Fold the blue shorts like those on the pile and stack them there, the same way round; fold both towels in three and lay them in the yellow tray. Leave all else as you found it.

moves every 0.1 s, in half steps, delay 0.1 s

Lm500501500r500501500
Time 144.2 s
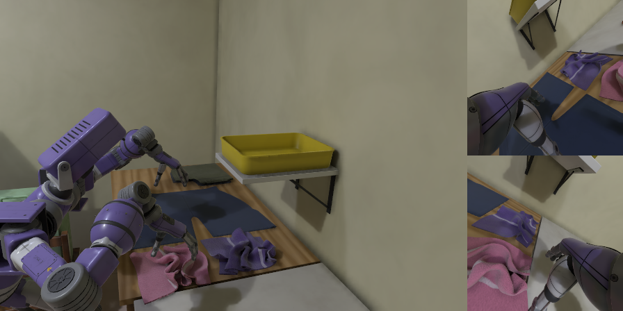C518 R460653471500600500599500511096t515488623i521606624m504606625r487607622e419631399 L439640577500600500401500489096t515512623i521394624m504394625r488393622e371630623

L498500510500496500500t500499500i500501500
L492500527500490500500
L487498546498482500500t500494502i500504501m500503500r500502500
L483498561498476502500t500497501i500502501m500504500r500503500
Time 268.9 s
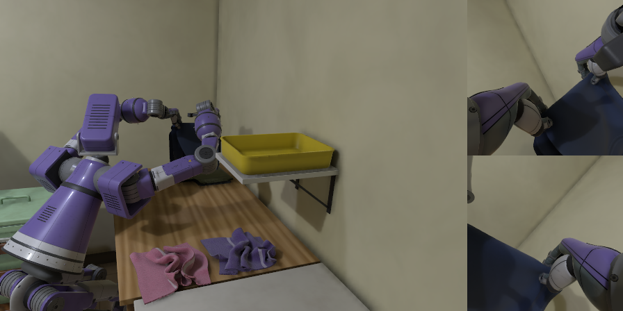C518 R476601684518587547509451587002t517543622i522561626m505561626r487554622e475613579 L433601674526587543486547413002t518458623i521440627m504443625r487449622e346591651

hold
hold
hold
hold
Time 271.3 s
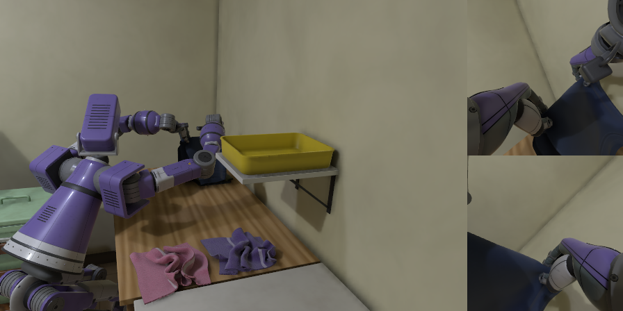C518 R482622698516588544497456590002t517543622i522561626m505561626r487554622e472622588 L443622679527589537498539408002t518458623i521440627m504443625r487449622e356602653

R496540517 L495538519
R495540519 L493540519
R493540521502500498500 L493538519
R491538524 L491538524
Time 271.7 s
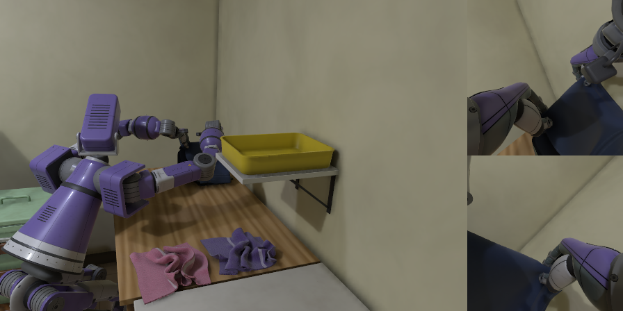C518 R481630702516588544497455589002t517543622i522561626m505561626r487554622e472625590 L442630683527589536498538408002t518458623i521440627m504443625r487449622e354606656

R493536523502500500500 L491534524e488516512
R492536526504500499500 L492536526e487512510
R492536527 L492534527502500500500
R490534530504500497500 L490532530
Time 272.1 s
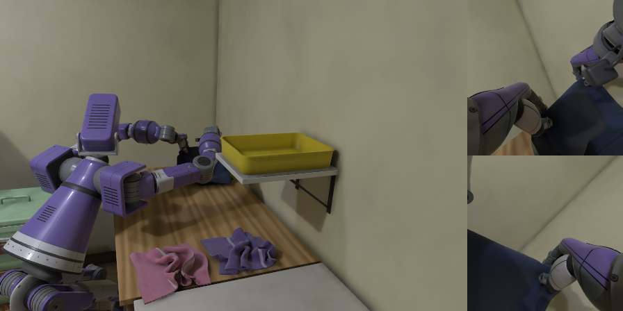C518 R479638707517587546497454589002t517543622i522561626m505561626r487554622e470629592 L440638688527589536498538408002t518458623i521440627m504443625r487449622e352610658

R491528532 L490528530
R491530532504500497500 L489530532
R491530532504500497500 L489530534502500498500
R491530532504500499500 L489530532
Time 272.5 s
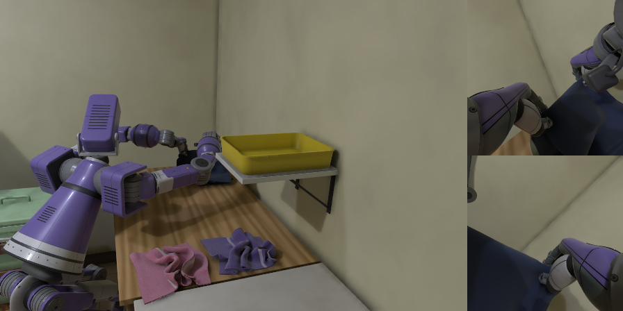C518 R477645713518586548496452588002t517543622i522561626m505561626r487554622e467633597 L438645694527589537498539408002t518458623i521440627m504443625r487449622e349614661

R489530532504500499500 L489528532
R489530532506500497500 L489528532
R491528532 L489528532
R492526529504500497500 L490524530
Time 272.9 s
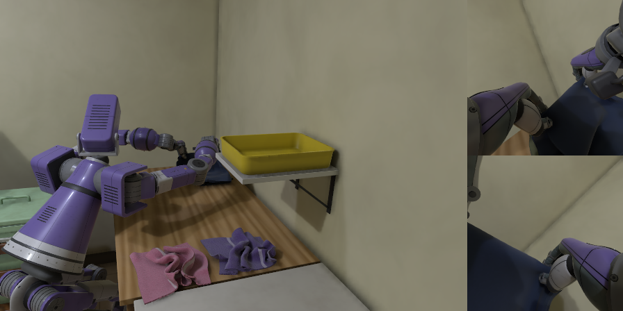C518 R475651720519584550496449586002t517543622i522561626m505561626r487554622e463636602 L436651701528589537498540408002t518458623i521440627m504443625r487449622e346618663

R492522526504500499500 L492520526e490506503
R495516519 L495516519
R498510512 L496510513
R499508506
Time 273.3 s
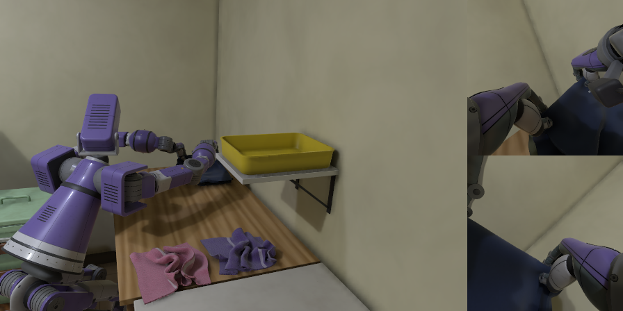C518 R474655726519583552495448585002t517544622i522561626m505561626r487554622e457637607 L435655707528588538498540408002t518458623i521440627m504443625r487449622e345620664

hold
hold
hold
hold
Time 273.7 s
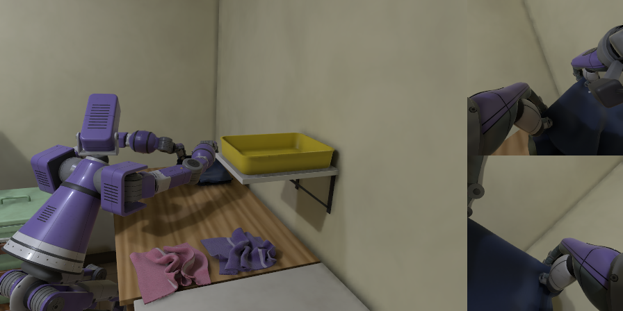C518 R473656726519583552495448585002t517544622i522561626m505561626r487554622e456637608 L434656707528588537498540408002t518458623i521440627m504443625r487449622e344621664

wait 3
R506500497502502500500 L504500497500502500500 B500500502
R511500492 L511500494 B500500504
R520500487500504500500 L517500491500504500500 B500500507
R528500482500504500500 L522500487 B500499510
R533500477500506500500 L530500483500506500500 B500499514
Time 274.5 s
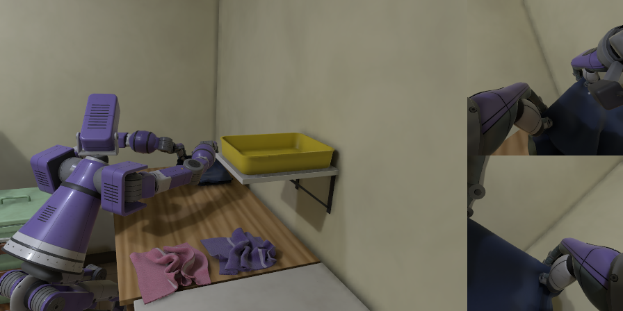C518 R474656726520583553496447585002t517544622i522561626m505561626r487554622e457638607 L435656707528589537497540408002t518458623i521440627m504443625r487449622e344621664

R540500472500506500500 L537500478500506500500 B500499516
R546500469500508500500e532496471 L539498478502508498500 B500500518
R549500464500508498500 L543498475502508498500e528494488 B500500520
R555498461500510498500 L549498474500510500500 B501499522
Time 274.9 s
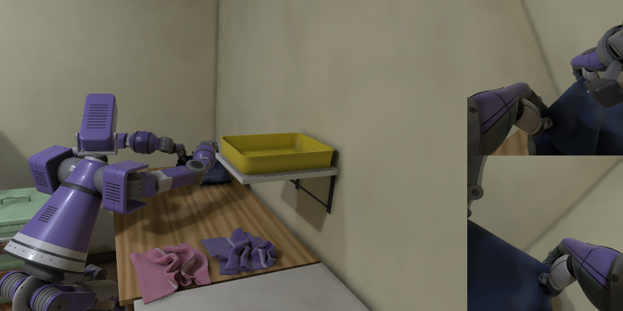C518 R474656726520583553496447585002t517544622i522561626m505561626r487554622e461638607 L435656707528588537497540408002t518458623i521440627m504443625r487449622e345622661

R555500459500510500500 L550498472500510500500 B501499523
R559502459500510500500 L552502472500510500500 B501499523
R558500457500508500500 L550500470500510500500 B500499524
R558498457500508500500 L550498470500510500500 B500499524
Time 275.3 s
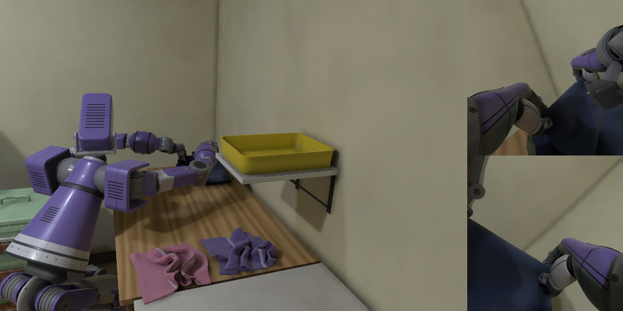C518 R474656726521583552496447585002t517544622i522561626m505561626r487554622e464639606 L435656707528588537497540408002t518458623i521440627m504443625r487449622e345622658

R559502459500510500500 L552500470500508498500 B500499524
R553502464500510500500 L548500472500508498500e538500484 B500499522
R549500464500508500500 L545500475500508500500e532494483 B501499520
R547498465500508500500 L541498478502508500500 B501500519
